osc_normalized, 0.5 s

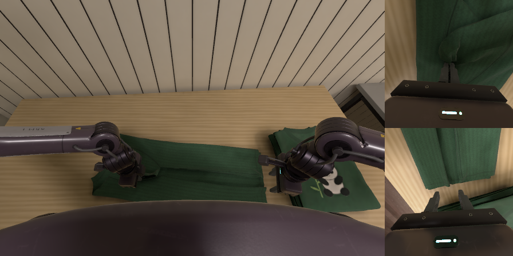R 259 -280 113, 0 0 -100, 98 -20 0, 47. L 297 213 34, 0 0 -100, 100 -3 0, 2. Base. Head 0 58. Camera 123 -1 685, 53 0 -85, 0 -100 0

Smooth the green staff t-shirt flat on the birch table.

[0.000, 0.000, 0.000, 0.000, 0.000, 0.000, 0.15, -0.022, 0.017, -0.015, 0.000, 0.000, 0.000, 0.68, 0.000, 0.000, 0.000, 0.000, 0.000]
